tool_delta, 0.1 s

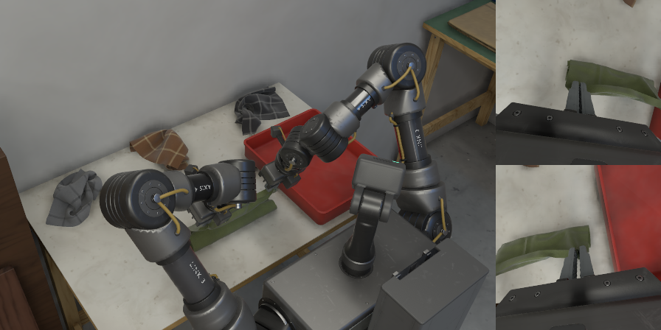R 97 1098 1078, -24 92 32, 80 0 60, 7. L -64 1098 958, -24 92 32, 80 0 60, 2. Base. Camera 1212, 2 69 72, 100 -3 0

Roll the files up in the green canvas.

R486501509500496500501 L486500509500497500498 B500500500
